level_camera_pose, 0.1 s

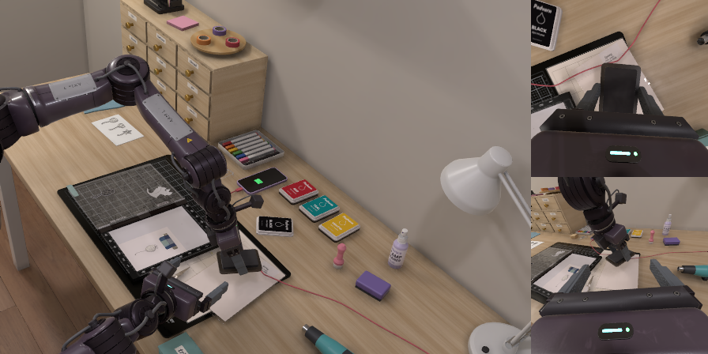R -52 937 900, 49 26 83, 86 0 -51, 110. L 34 1022 1048, 35 93 7, 19 0 -98, 68. Camera 1104, 6 60 80, 100 -9 0
R487734475549526583586500449110 L509756512535593507519500402068

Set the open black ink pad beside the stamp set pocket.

L509758512534593512535500406058
